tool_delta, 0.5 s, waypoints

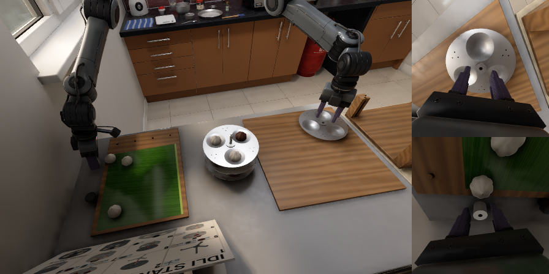R -434 560 419, -22 97 -10, 41 0 -91, 47. L 433 525 570, 0 100 0, 83 0 -56, 45. Base. Camera 587, -4 74 68, 100 5 0

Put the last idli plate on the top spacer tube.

R501500503500500500469 L500500500 B500500500
